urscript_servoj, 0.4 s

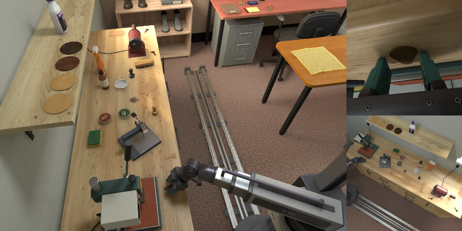R joints 30 47 49 17 -63 -34, 575 -249 20, 52 0 -85, 0 100 0, 48. Torso joints 566. Base. Camera 615 199 1077, -8 -64 -76, -99 15 -2
servoj([0.5220, 0.047, 0.049, 0.2913, -1.0992, -0.5897])
rq_move(124)
set_torso([0.566])
set_base([0.000, 0.000, 0.0000])

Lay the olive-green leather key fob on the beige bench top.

servoj([0.5425, 0.037, 0.039, 0.3483, -1.0474, -0.6345])
rq_move(123)
set_base([0.000, 0.000, 0.0004])
